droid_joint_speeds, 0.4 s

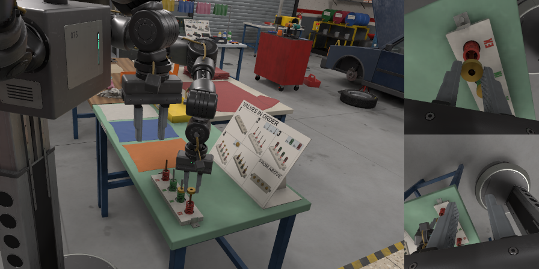R joints 140 41 -126 128 -68 28 -129, 419 -291 412, 0 0 -100, -87 -50 0, 36. L joints 85 -5 -113 81 -67 -1 90, 484 -13 111, 0 0 -100, -100 -7 0, 26. Torso joints 845. Base. Camera 593 -883 697, -10 91 -41, 98 16 11

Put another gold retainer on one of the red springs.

[0.00, 0.00, 0.00, 0.00, 0.00, 0.00, 0.00, 0.67, -0.04, -0.01, -0.02, -0.04, 0.02, -0.03, -0.03, 1.00, 0.000, 0.000, 0.000, 0.000]
